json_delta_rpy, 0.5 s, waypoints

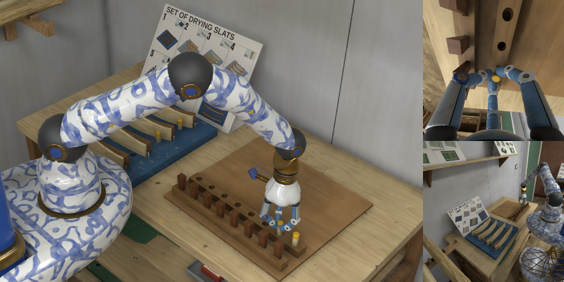R 432 -340 73, -4 1 -100, 91 -41 -4, 11, tips 0 -10 144, 14 6 146, -14 6 146. Base. Camera -571 -1032 1240, 59 54 -60, 69 -73 2

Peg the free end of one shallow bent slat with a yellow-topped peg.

{"arm": {"position": {"x": -4.1, "y": 36.5, "z": 73.1}, "rotation": {"roll": -0.1, "pitch": -0.2, "yaw": 2.3}, "grip": 0.00, "thumb": {"thumb_x": 0.0, "thumb_y": 0.0, "thumb_z": 0.1}, "index": {"index_x": -6.4, "index_y": -1.9, "index_z": -2.3}, "middle": {"middle_x": 6.3, "middle_y": -1.3, "middle_z": -2.3}}, "base": {"forward": -0.1, "left": -0.1, "turn_left": 0.0}}
